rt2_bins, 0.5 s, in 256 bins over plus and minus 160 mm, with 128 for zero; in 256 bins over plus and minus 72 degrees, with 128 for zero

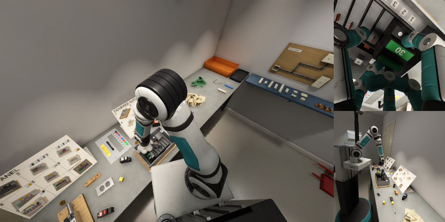R 331 241 111, 1 3 -100, -24 97 3, 48, tips 0 -61 147, 42 -14 147, -12 -17 93, -8 11 149, -13 -5 148. Base. Camera 14 169 922, 62 -15 -77, -23 -97 0

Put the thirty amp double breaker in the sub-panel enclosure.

0 128 127 129 128 128 128 182 128 128 128 131 127 129 128 128 128 127 129 129 127 128 128 128 128 128
